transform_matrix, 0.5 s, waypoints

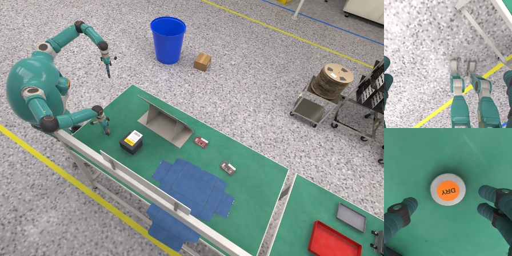R 434 -339 39, 7 4 -100, -18 98 3, 70, tips 0 -45 146, 12 43 146, -12 43 146. L 470 190 150, 0 0 -100, 0 -100 0, 126, tips 0 75 145, 12 -74 147, -12 -74 147. Base. Camera 717 -1384 1464, 20 55 -81, 97 -20 10
right matrix: -0.982 -0.178 0.066 0.434 -0.175 0.984 0.044 -0.339 -0.073 0.031 -0.997 0.039; gripper: 0.070; thumb: 0.000 -0.045 0.146; index: 0.012 0.043 0.146; middle: -0.012 0.043 0.146
left matrix: 1.000 0.001 0.000 0.470 0.001 -1.000 0.000 0.190 0.000 0.000 -1.000 0.150; gripper: 0.126; thumb: 0.000 0.075 0.145; index: 0.012 -0.074 0.147; middle: -0.012 -0.074 0.147
base: 0.000 0.000 0.000

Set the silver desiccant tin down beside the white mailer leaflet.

right matrix: -0.980 -0.186 0.066 0.437 -0.183 0.982 0.044 -0.338 -0.073 0.031 -0.997 0.014; gripper: 0.071
